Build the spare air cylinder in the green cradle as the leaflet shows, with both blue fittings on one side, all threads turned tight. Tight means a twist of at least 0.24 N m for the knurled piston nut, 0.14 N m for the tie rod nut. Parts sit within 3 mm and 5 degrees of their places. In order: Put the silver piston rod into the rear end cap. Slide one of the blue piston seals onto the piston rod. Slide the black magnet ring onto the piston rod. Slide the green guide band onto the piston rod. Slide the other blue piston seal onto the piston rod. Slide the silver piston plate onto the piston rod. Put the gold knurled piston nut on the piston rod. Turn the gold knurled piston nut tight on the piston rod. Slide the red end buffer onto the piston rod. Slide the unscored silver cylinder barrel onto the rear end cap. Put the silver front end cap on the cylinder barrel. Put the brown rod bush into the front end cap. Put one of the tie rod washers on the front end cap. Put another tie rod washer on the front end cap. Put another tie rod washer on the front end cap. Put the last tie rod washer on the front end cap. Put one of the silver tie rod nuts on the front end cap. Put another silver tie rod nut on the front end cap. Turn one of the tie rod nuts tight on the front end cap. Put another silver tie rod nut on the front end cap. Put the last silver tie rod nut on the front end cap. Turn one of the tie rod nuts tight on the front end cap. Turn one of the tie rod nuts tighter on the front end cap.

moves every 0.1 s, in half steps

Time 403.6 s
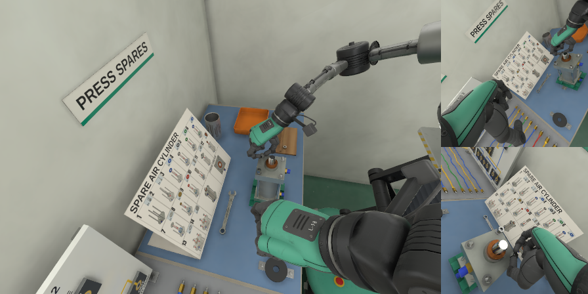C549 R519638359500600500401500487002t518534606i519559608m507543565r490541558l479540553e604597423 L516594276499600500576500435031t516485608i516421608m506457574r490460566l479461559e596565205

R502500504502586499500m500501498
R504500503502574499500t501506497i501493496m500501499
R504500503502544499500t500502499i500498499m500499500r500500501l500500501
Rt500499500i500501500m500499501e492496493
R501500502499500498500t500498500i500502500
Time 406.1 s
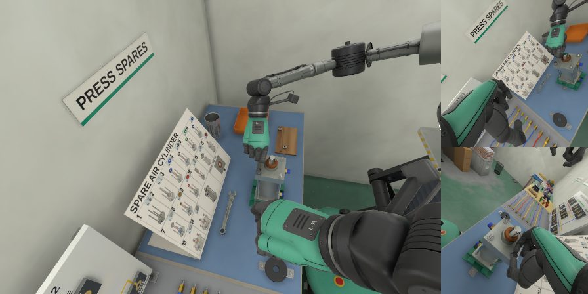C549 R519638358500600500485500401004t517533607i518559608m507544574r491540566l479539560e596592415 L517594277499600500576500435031t516485608i516421608m506457574r490460566l479461559e595565205

R500500500501518502500t500501499i500498499
R499500503500536500500t501506497i501496497m500500498r499501498l500500498
R500500504500560500500t501510495i501494495m500500497r500500497
R502500504502580499500i501492495m500500497r500500497l501500497e534498546
R502500504500588500500t501508497i502492496m500500497r500500497
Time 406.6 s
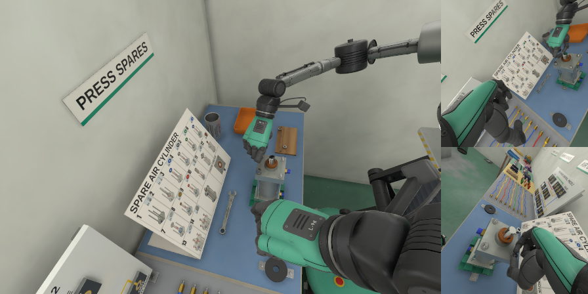C549 R518639359500600501445501417003t517534606i518558608m507544571r490540563l479539558e602593422 L517594276499600500576500435031t516485608i516421608m506457574r490460566l479461559e596565205

R502498504500590500500t501508496i502490495m500500497r500500497l501501497
R504500503499590498500t502509496m500500497r500500497
R502500504499590498500m500500497r500500497l500500498
R502500504500584500500m500500497r500501497l500500498
R503500501502572499500
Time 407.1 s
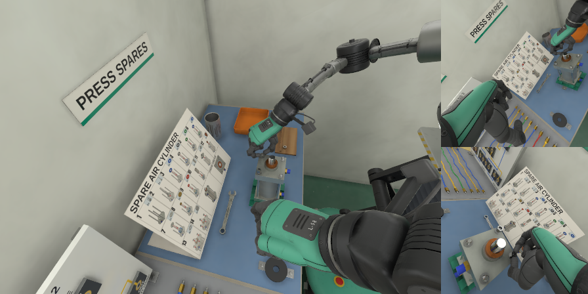C549 R519639360500600499401500483002t516534606i519557608m507544566r491540559l479539554e604595424 L516594277499600500576500435031t516485608i516421608m506457574r490460566l479461559e596565205

R504500498502544499500m500500497l500501498
R503500496502518499500t502506497i501493496m500500498
Rt501502499i500498499m500500501l500500501
Rt500499500i500501500r500500501
Rt501498500i500501500
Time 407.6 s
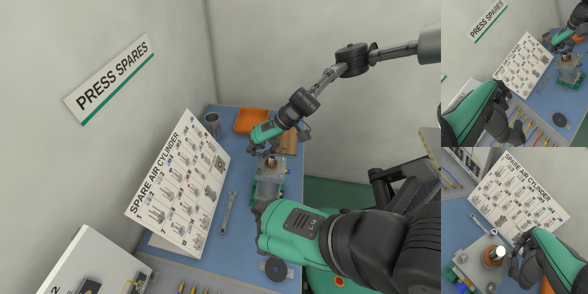C549 R519638360500600500400500504002t515534606i518558608m507544565r491541558l479540553e603596421 L517594277499600500576500435031t516485608i516421608m506457574r490460566l479461559e596565205

Rt501497501i500502500
Rt500497501i500502500
Rt500497500i500503500
Rt500500499i499503499m500500501r500499501l500499501
Rt501500500m500499505r500499504l501499502
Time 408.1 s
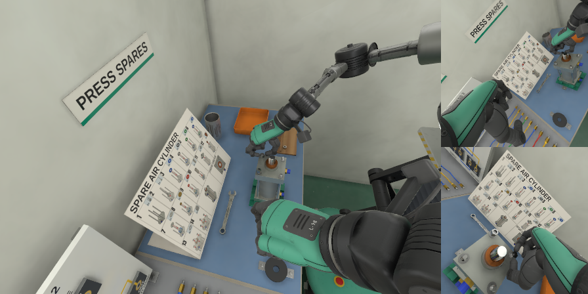C549 R519639359500600500400500504008t516530606i518562608m507544566r491541559l479540554e603596421 L517594276499600500576500435031t516485608i516421608m506457574r490460566l479461559e596565205

Ri500501500m500500506l501499503
Rt501500500m500500506r499500504l500500502
Rt501500500r499501503l500500502
Rr500500502l500500502
R500498500500496500500m499500501r500500502
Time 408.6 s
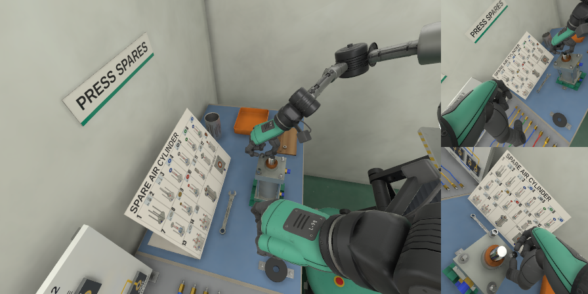C549 R519639359500600500400500504008t517530606i518563608m507544573r490540564l479539558e603596421 L517594276499600500576500435031t516485608i516421608m506457574r490460566l479461559e596565205

R500498500500484500500r500500502l500500502
R499498503498466501500e508486521
R498500501498442501500
R498500501500422500500
R498500501498414501500
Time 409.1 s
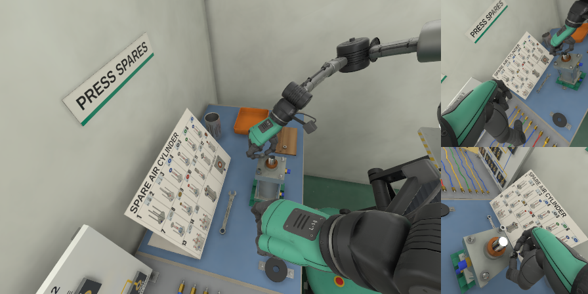C549 R519639359500600501407501463008t517530606i518563608m506544574r490540566l478539560e604593425 L517594276499600500576500435031t516485608i516421608m506457574r490460566l479461559e596565205

R497498499498414501500
R499498498498414501500
R498498496498414501500
R498498496499420503500
R501498497496430502500t500503500i500497500
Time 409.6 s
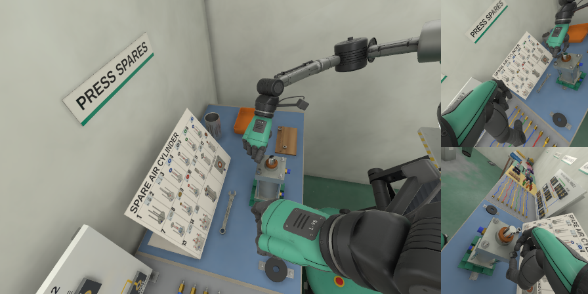C549 R518638359500600500461500408008t517530606i518563608m506544574r490540566l478539560e599591420 L517594276499600500576500435031t516485608i516421608m506457574r490460566l479461559e596565205

R502500499498458501500t500505500i500495500
Ri500495500
Rt500498500i500495500
R500500500500504500500t500499499i500498499
R500500500500518500500t501504497i501495496m500500499r500500498l500501498
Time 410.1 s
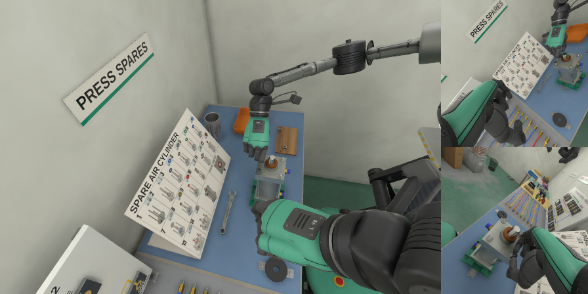C549 R518638358500600499478499402005t517532607i518559609m506543574r490540566l478539560e597591417 L517594276499600500576500435031t516485608i516421608m506457574r490460566l479461559e596565205

R501500502502538499500t501506497i501494496m501500497r500500497l501500497
R502500504502564499500t501503499i501497498r500500497l501501497
R502500504500584500500t501503499i501496499m500500497r500500497l501501497
R502498504500586500500t501504499m500500497r500500497e531512527
R502498504500578500500t501505498i501494497m500500497r500500497l500500498
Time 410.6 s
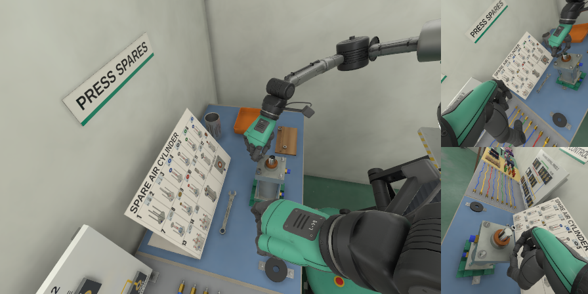C549 R518638359500600500427500432002t517534606i519559608m506543569r490541562l479540555e604593425 L517594276499600500576500435031t516485608i516421608m506457574r490460566l479461559e596565205

R501500502500552500500i501492496m500500497r500500497l500500498
Ri501493497
R500500500500504500500t500502499i500498499m500500501r500500501l501500500
Rt500499500i500501500l500500501
Ri500502500
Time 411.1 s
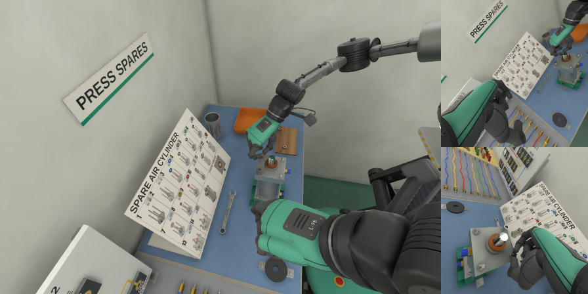C549 R518638359500600500413500451002t516534606i519559608m507543567r490540560l479540554e605594425 L517594277499600500576500435031t516485608i516421608m506457574r490460566l479461559e596565205

R502500499t500498500i500502500l500500501
Rt501497500i500503500
Rt501497500
Ri500502500m500500501r500500501l501500501
Rt500500501m500500503r500500502l500500502
